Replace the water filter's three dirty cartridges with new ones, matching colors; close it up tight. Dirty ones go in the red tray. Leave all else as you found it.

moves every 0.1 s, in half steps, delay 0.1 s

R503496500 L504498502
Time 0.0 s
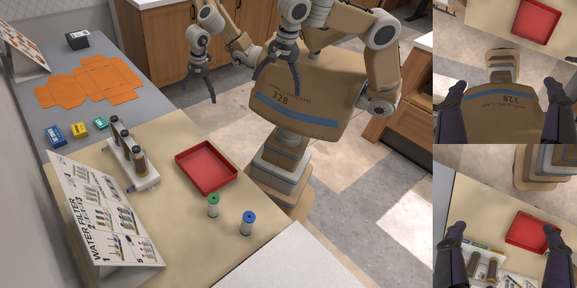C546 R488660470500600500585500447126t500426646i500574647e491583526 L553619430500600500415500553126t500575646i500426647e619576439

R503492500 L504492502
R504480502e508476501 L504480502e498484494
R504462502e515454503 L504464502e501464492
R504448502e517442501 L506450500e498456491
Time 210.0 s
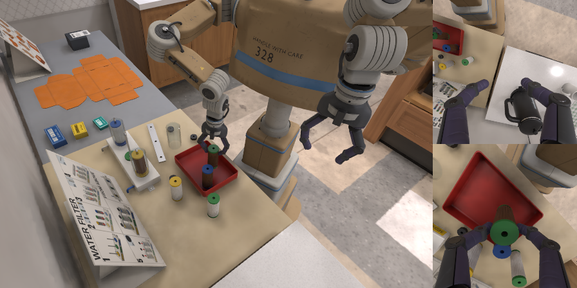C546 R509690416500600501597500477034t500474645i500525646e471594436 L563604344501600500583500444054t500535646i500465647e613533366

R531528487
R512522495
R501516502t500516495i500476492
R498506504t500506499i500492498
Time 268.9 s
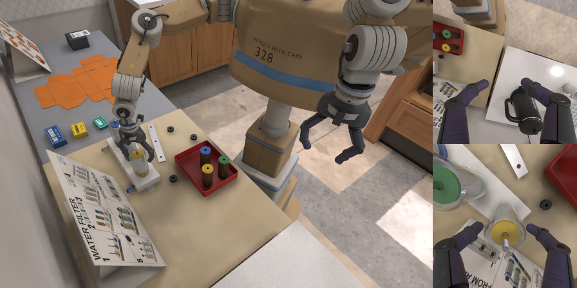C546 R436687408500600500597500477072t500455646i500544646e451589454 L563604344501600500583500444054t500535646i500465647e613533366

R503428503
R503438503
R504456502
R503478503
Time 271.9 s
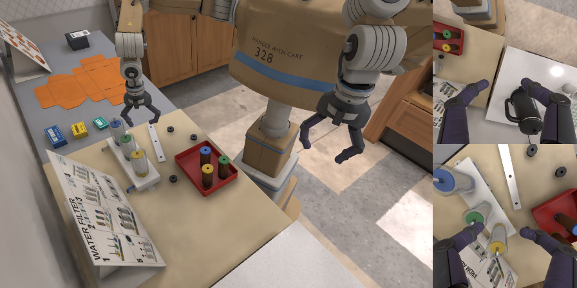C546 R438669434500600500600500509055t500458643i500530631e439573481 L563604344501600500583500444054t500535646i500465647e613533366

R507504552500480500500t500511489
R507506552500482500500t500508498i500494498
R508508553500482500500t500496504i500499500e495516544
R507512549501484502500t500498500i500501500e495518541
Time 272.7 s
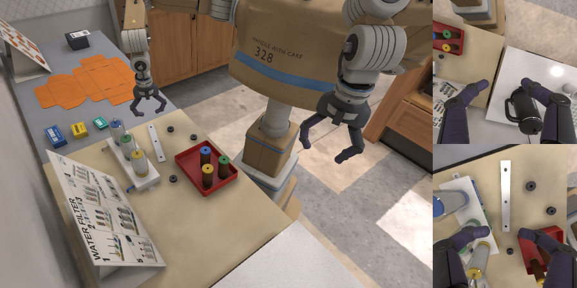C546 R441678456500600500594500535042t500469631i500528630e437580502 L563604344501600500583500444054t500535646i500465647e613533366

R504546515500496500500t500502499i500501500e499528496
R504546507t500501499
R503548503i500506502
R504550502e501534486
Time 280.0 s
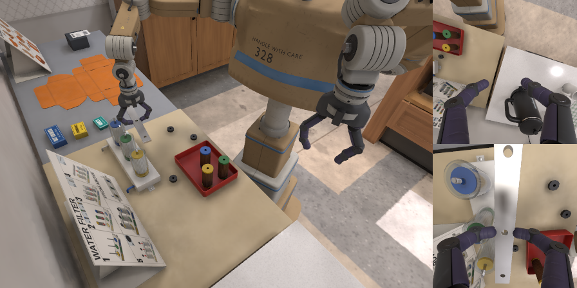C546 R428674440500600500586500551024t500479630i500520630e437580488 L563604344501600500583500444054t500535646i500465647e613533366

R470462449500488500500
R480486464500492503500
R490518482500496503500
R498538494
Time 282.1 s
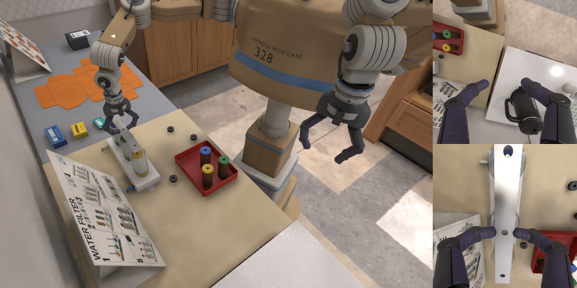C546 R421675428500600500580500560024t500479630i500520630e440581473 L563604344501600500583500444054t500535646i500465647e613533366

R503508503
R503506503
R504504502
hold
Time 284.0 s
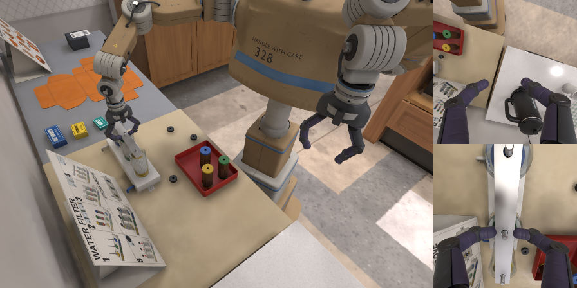C546 R421683428500600500580500560024t500479630i500520630e441585472 L563604344501600500583500444054t500535646i500465647e613533366

Rt500497500i500503500
Rt500495500i500505500
Rt500491501i500508500
Rt500494500
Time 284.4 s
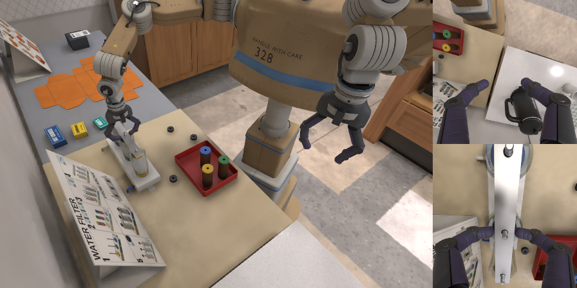C546 R421683428500600500580500560034t500473630i500524630e441585472 L563604344501600500583500444054t500535646i500465647e613533366

Ri500506500
hold
Rt500500501i500495498
Rt500501500i500499500
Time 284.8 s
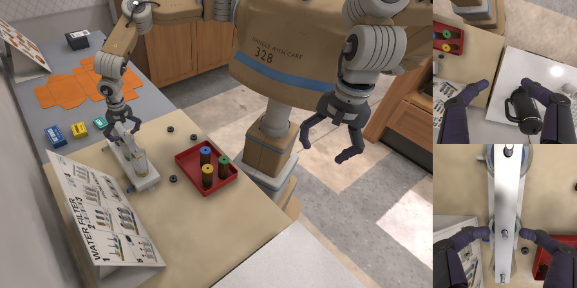C546 R421683428500600500580500560042t500470630i500529630e441585472 L563604344501600500583500444054t500535646i500465647e613533366

hold
R503494503t500501500i500502501
R503480503
R503464500
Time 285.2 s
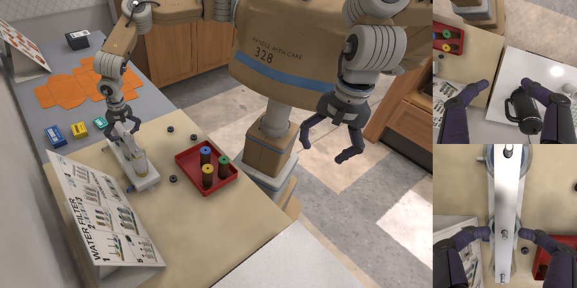C546 R421681429500600500580500560041t500471630i500528630e441584472 L563604344501600500583500444054t500535646i500465647e613533366

R503456500
R504458502
R504474502
hold
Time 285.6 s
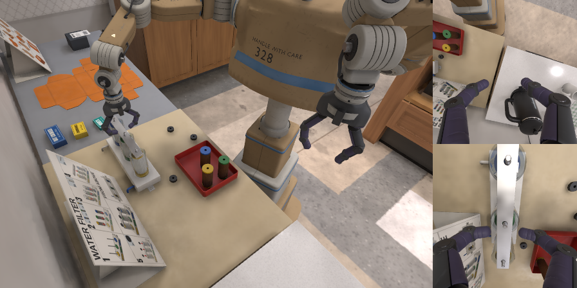C546 R420674428500600500580500560041t500471630i500528630e440581474 L563604344501600500583500444054t500535646i500465647e613533366

hold
R503496500
Rt500495506i500506506
Rt500484512i500520514
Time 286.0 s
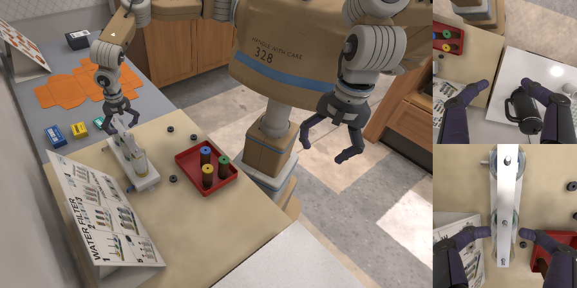C546 R420674428500600500580500560041t500471631i500528631e440580474 L563604344501600500583500444054t500535646i500465647e613533366

Rt500470516i500535516
Rt500463510i500537510
Ri500526502
Rt500485499
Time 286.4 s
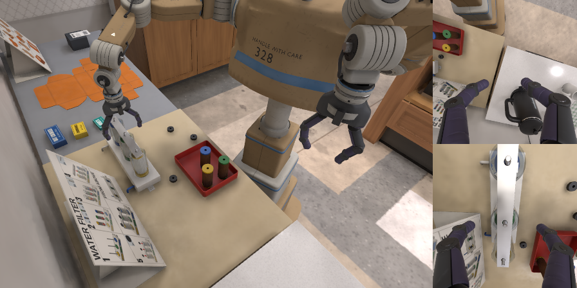C546 R420674428500600500580500560116t500434648i500568648e440580474 L563604344501600500583500444054t500535646i500465647e613533366

hold
Ri500501500
R504494502t500505500i500494500
R504482502t500512500i500488500
R505468503i500488500
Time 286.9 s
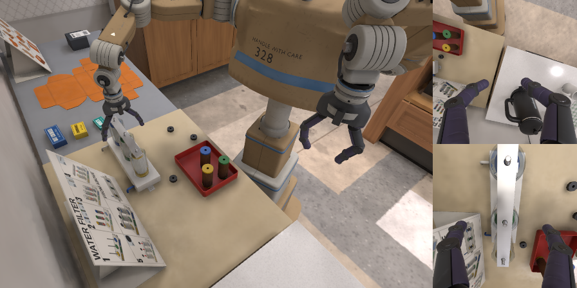C546 R421673428500600500580500560124t500429647i500570647e440580474 L563604344501600500583500444054t500535646i500465647e613533366

R512458508500498500500t500509499i500489499
R520456512500496500500t500506500i500489500
R532470520500492500500t500506500i500488500
R542488525500490500500t500506500i500488500
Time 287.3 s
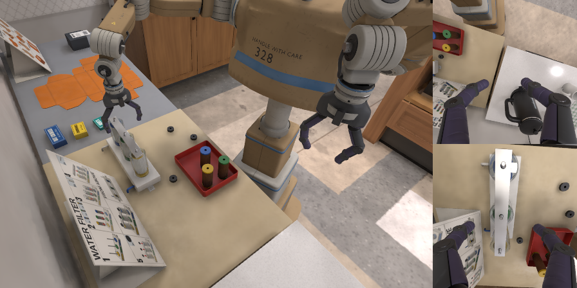C546 R424665431500600500578501563094t500442647i500553647e439575479 L563604344501600500583500444054t500535646i500465647e613533366

R545504525500490500500t500507500i500488500
R543516526502490499500t500507500i500488500
R544522528502490499500t500508500i500488500
R545522525502490499500t500508500i500488500
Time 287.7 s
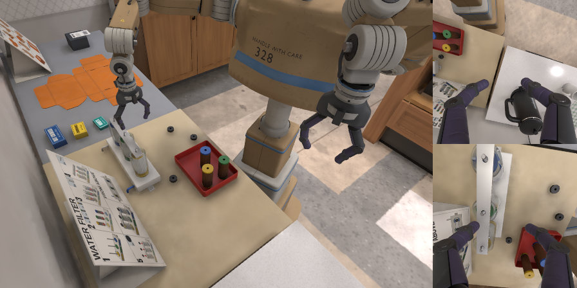C546 R432668435500600500573500568074t500450647i500541647e438576484 L563604344501600500583500444054t500535646i500465647e613533366

R545522525500490500500t500508500i500488500
R542522525500490500500t500508500i500495500e498508510
R540522526499492498500t500509500i500495500e499508508
R542520525499490498500t500512500
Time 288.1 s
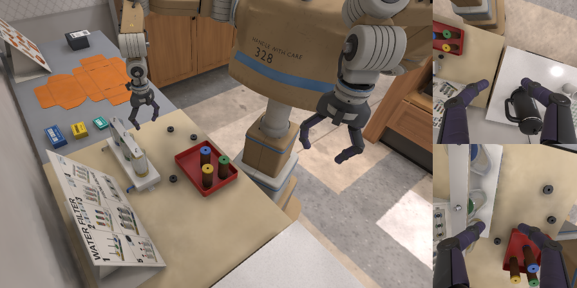C546 R442674441500600500568501574051t500461647i500529647e437579488 L563604344501600500583500444054t500535646i500465647e613534366

R543522526500490500500t500505500i500498500
R543522526502490499500t500510498i500484496
R542520525502490499500t500505500i500499500
R543522526500490500500t500511498i500488497
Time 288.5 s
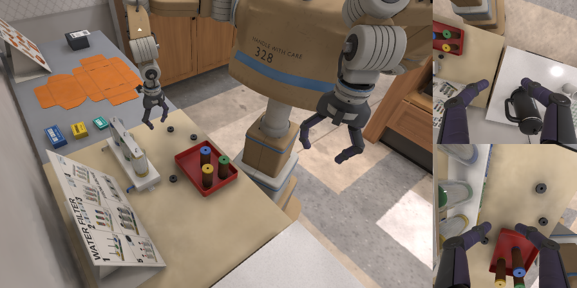C546 R450679446500600500562500578033t500471646i500521645e437581490 L563604344501600500583500444054t500535646i500465647e613533366

R542522525500492500500t500500501i500507502
R543522526500490500500t500498500i500506501
R543522526500490500500
R542522525500490500500
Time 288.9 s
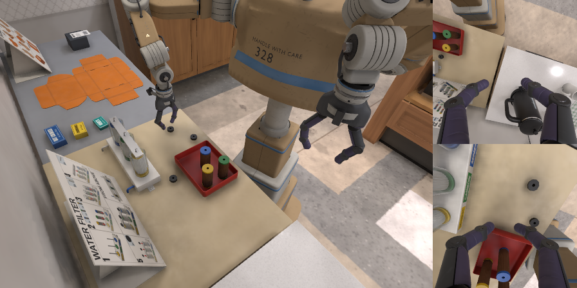C546 R459684451500600500556500583034t500473646i500525646e437585490 L563604344501600500583500444054t500535646i500465647e613533366

R542522525500490500500
R542522525499490498500
R542522525499490498500
R543522526500490500500e504520483
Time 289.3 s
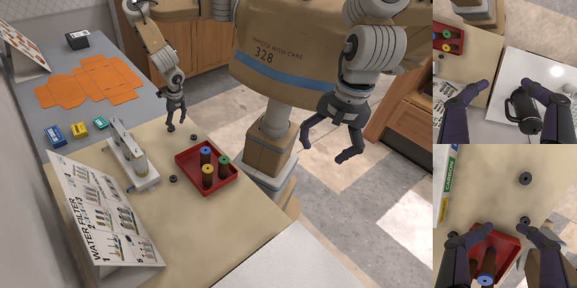C546 R468690456500600500550500586037t500472646i500527646e437589489 L563604344501600500583500444054t500535646i500465647e613533366

R542522525500492500500e504518481
R543522526500490500500e507524481
R543522526500490500500e507534489
R539522525500492500500e509542498
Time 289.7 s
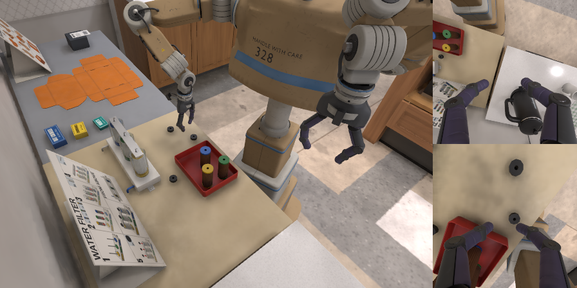C546 R478696462500600500543500590037t500472646i500527646e439596485 L563604344501600500583500444054t500535646i500465647e613533366

R531526518500494500500
R522528513500496500500
R511524507
R505516503
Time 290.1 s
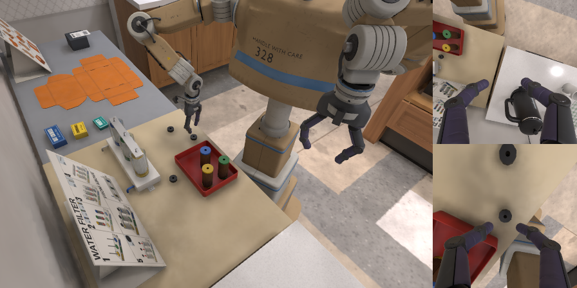C546 R482702465500600501540499592037t500472646i500527646e440602485 L563604344501600500583500444054t500535646i500465647e613533366

R503508500
hold
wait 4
R500498500
hold
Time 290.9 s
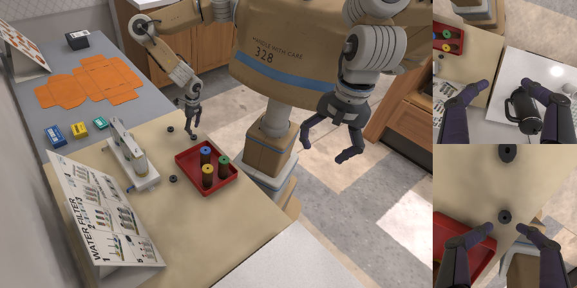C546 R482703465500600500540500592037t500472646i500527646e441604485 L563604344501600500583500444054t500535646i500465647e613533366

hold
hold
R503510500
R504526502500498500500
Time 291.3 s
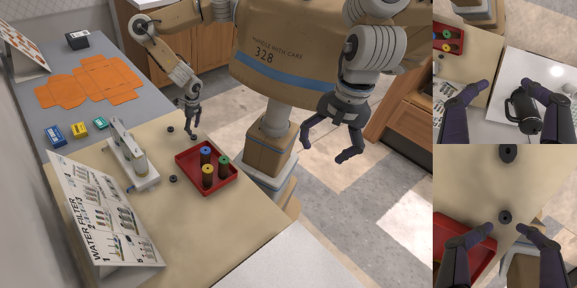C546 R482704465500600500540500592037t500472646i500527646e441604485 L563604344501600500583500444054t500535646i500465647e613533366

R503538503
R503544503t500504500i500495500
R503538500
R503524500t500504500
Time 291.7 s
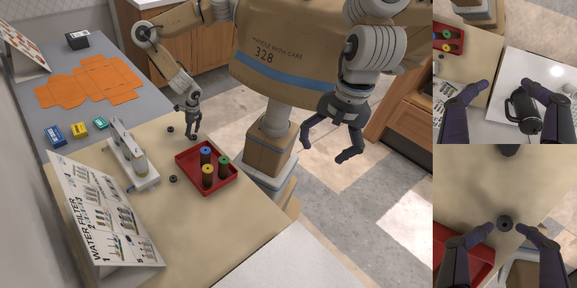C546 R482713465500600501539499592033t500474646i500525646e442609485 L563604344501600500583500444054t500535646i500465647e613533366

R501510502t500504500i500495500
Rt500501500i500499500
Rt500506498i500490497
Rt500512496i500482493
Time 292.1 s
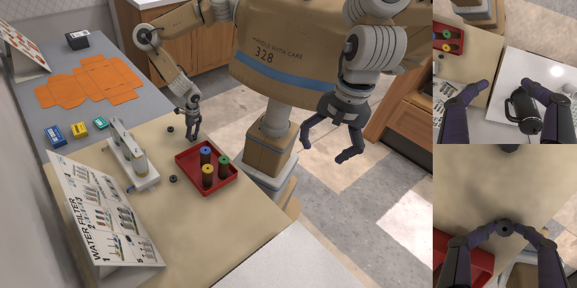C546 R482715465500600500539500592027t500477646i500521647e443611486 L563604344501600500583500444054t500535646i500465647e613533366

R503496500t500516494i500477490
R503484500i500478491
R503470500t500516494i500478491
R501464502
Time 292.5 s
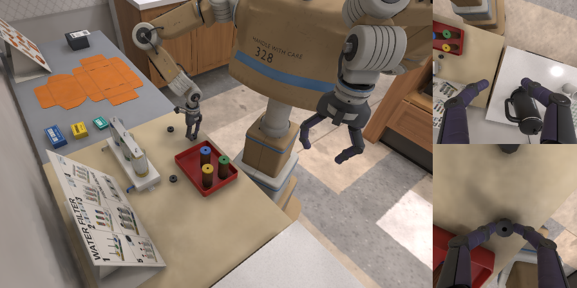C546 R483713465500600500539500592024t500479645i500519646e443610486 L563604344501600500583500444054t500535646i500465647e613533366

R501464502
R503478500
hold
R501496502
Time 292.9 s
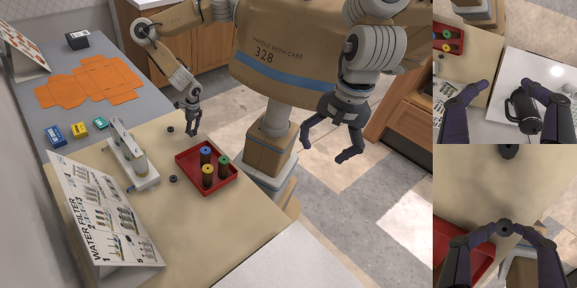C546 R483708465500600500539500592024t500479645i500519646e441607486 L563604344501600500583500444054t500535646i500465647e613533366

R501496502
R500496500
R492490494500496500500
R478482487500488500500
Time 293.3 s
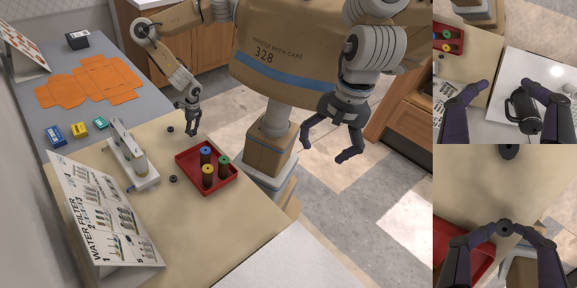C546 R482707464500600500538500592024t500479645i500519646e441606486 L563604344501600500583500444054t500535646i500465647e613533366

R460470474500478500500
R442456462500470500500
R430448457500466500500e487444506
R427446457500464500500e490444503
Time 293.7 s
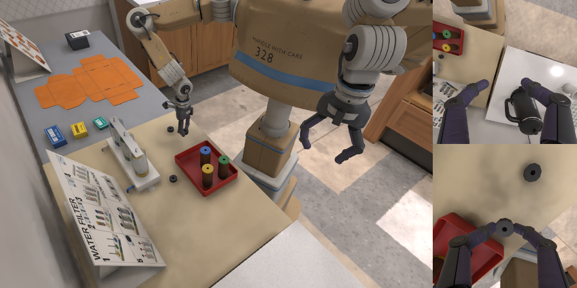C546 R472700458501600500522500598024t500479645i500519646e439600488 L563604344501600500583500444054t500535646i500465647e613533366

R426446455500462503500
R430448454500464503500
R427448454500464500500
R427446454500464500500
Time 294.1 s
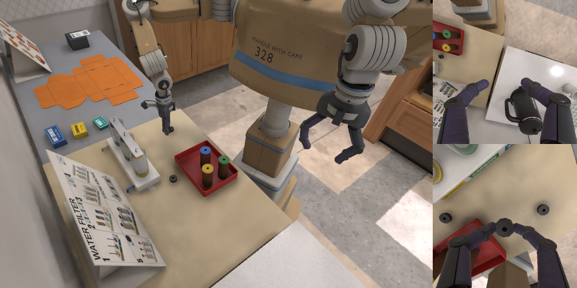C546 R455689449500600500494500600024t500479645i500519646e437589489 L563604344501600500583500444054t500535646i500465647e613533366

R429446456501464502500
R427444454501462502500
R427446454500462500500
R429448456498464501500
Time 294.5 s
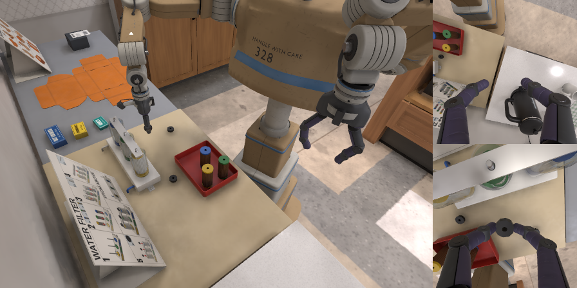C546 R436677438501600500463500593024t500479645i500519646e438580485 L563604344501600500583500444054t500535646i500465647e613533366

R431448456500464503500
R438452461500466503500
R454470471500476503500
R475490482500486503500
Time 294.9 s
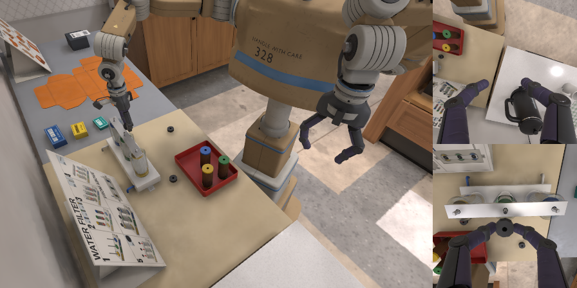C546 R422668429501600500443500582024t500479645i500519646e440576476 L563604344501600500583500444054t500535646i500465647e613533366

R489508493
R499514498500498500500
R501510502
R504500502
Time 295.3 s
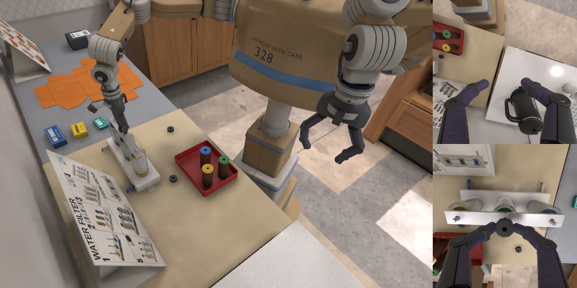C546 R420670428501600500440500580024t500479645i500519646e441577473 L563604344501600500583500444054t500535646i500465647e613533366

R505496503500500503500
R504496502
hold
hold
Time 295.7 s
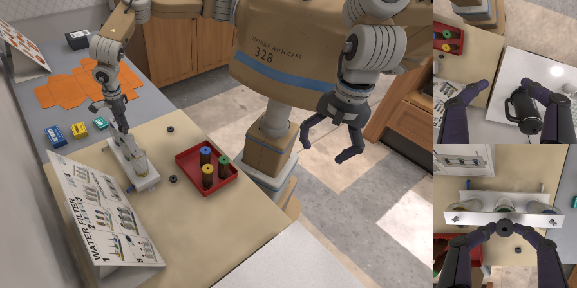C546 R420671428500600500440500580024t500479645i500519646e441577474 L563604344501600500583500444054t500535646i500465647e613533366

R504500502
R504504502
R504506502
R504508502
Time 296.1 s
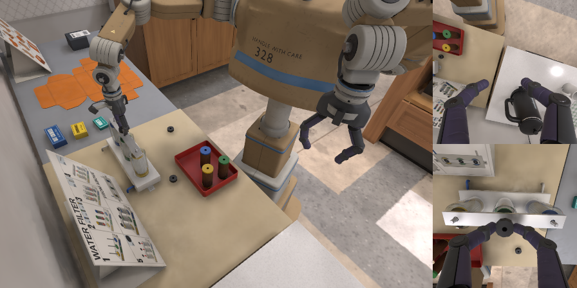C546 R420672428500600500440500580024t500479645i500519646e441578473 L563604344501600500583500444054t500535646i500465647e613533366

R503510500
R503510500
R504506502
R503504503
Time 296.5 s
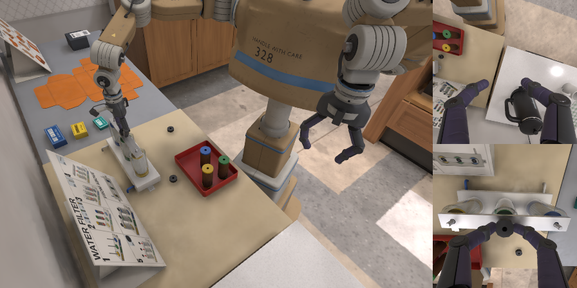C546 R420674428500600500440500580024t500479645i500519646e441579473 L563604344501600500583500444054t500535646i500465647e613533366

hold
R503498500
hold
hold
R501498502500544500500
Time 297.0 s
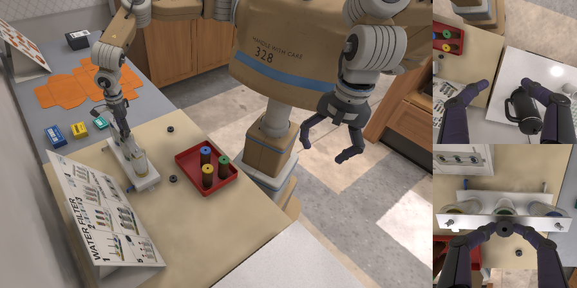C546 R421675428500600500440500580024t500479645i500520646e441580473 L563604344501600500583500444054t500535646i500465647e613533366

R501498502500588500500
R501496502500604500500e500510494
R501498502500604500500
R503498500498606501500
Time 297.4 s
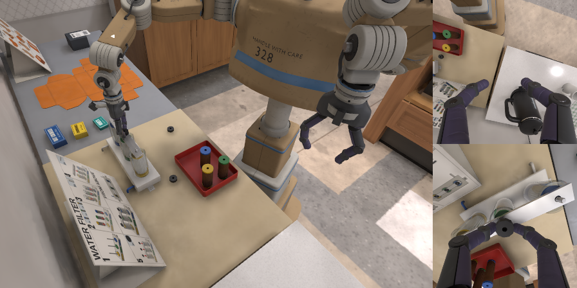C546 R421675428500600500497500600024t500479645i500520646e441582473 L563604344501600500583500444054t500535646i500465647e613533366

R501496502498606501500
R501498502500608500500e502510493
R503498500500606500500
R503496500500604500500e505498493
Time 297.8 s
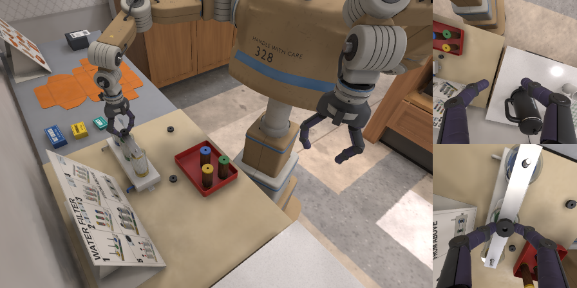C546 R421675428500600500569500573024t500480645i500520646e440584474 L563604344501600500583500444054t500535646i500465647e613533366

R501496502500606500500
R503498500500608500500e502500490
R503498500500606500500
R503496500500604500500e502500490
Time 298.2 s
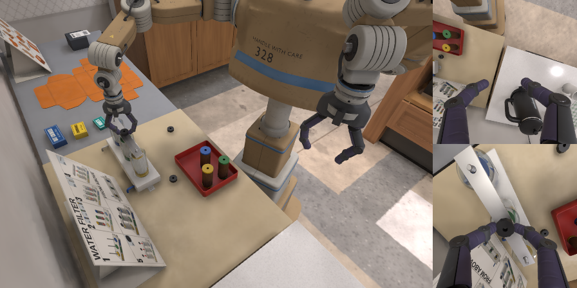C546 R421675428500600500600500491024t500480645i500520646e440585474 L563604344501600500583500444054t500535646i500465647e613534366

R503498500500604500500
R503498500500606500500e504500492
R503496500500604500500
R503496500500606500500e501504492
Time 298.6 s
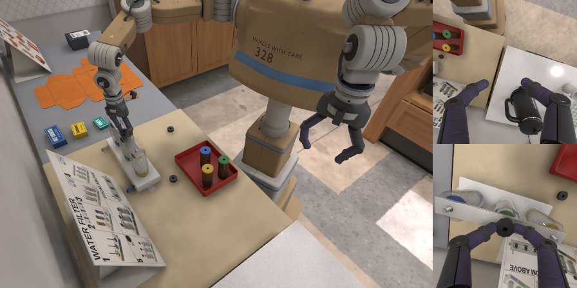C546 R421675428500600500565500424024t500480645i500520646e440585474 L563604344501600500583500444054t500535646i500465647e613533366

R503498500498608501500e502498496
R503498500498604501500
R503498500500604500500e504498489
R502496499500606500500
